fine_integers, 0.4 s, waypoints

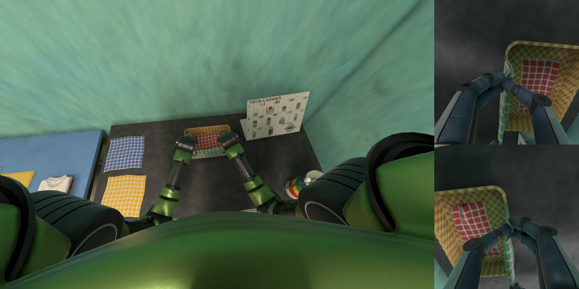R 459 -93 144, -1 0 -100, -100 0 1, 0, tips 0 -1 143, 12 12 145, -12 12 146. L 459 101 143, 0 0 -100, 100 0 0, 0, tips 0 2 143, 12 -11 145, -12 -11 146. Base. Camera 94 -6 962, 43 -5 -90, -11 -99 0
45867,-9283,14368,22206,-22145,-51,0,0,-58,14316,1152,1153,14548,-1151,1158,14554,45929,10067,14289,-22210,-22201,70,0,0,181,14288,1151,-1065,14532,-1152,-1058,14567,0,0,0

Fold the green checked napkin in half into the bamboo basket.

49364,-9230,11440,22139,-22287,14,36,0,720,13901,1152,418,14264,-1151,367,14252,49412,10080,11406,-22289,-22087,71,0,0,-604,13891,1151,-458,14327,-1151,-289,14271,-1,-31,-1
